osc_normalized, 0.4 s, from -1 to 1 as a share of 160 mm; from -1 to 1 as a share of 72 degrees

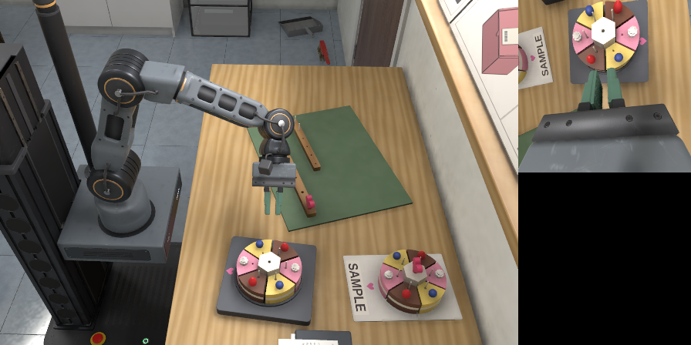R 468 -154 131, 0 -71 -71, -100 0 1, 12. Base. Camera 467 -886 1002, -3 70 -72, 100 4 0

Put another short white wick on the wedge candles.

[0.146, 0.742, -0.023, 0.002, 0.000, 0.273, 0.75, 0.000, 0.000, 0.000]
